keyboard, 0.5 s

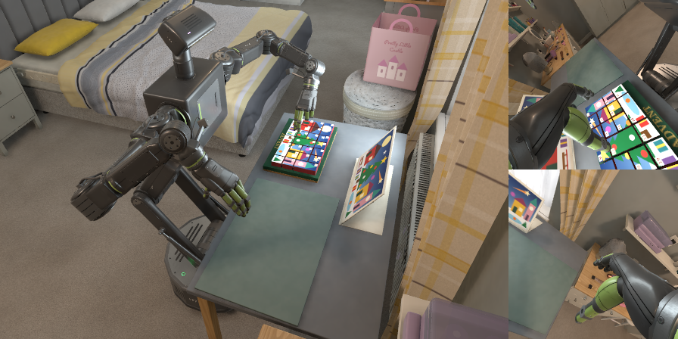R -102 732 674, 0 100 -1, 93 0 -36, 96, tips 15 -12 123, 21 106 124, 4 106 125, -13 107 122, -28 104 102. L 159 949 1317, -2 100 0, 37 1 93, 96, tips 15 10 123, 23 -103 125, 6 -104 125, -10 -40 66, -21 -39 59. Base. Camera 1909, -3 68 73, 100 4 0

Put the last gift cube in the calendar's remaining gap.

esc
